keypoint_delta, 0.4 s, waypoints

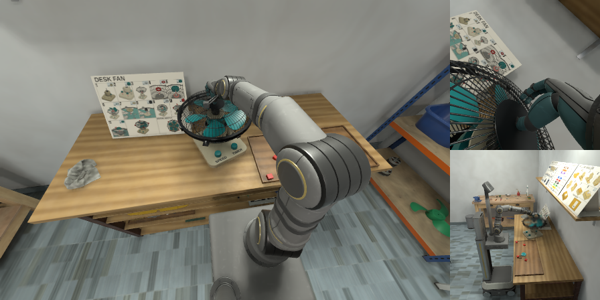R -55 364 547, -16 92 35, -36 -38 85, 39, tips 13 13 105, 20 65 105, 5 65 105. Base. Head -9 53. Camera 606, 0 79 61, 100 0 0

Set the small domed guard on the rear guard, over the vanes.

R493497514517506463503508495t500491499i500506500m500507501 B500501500 E498498
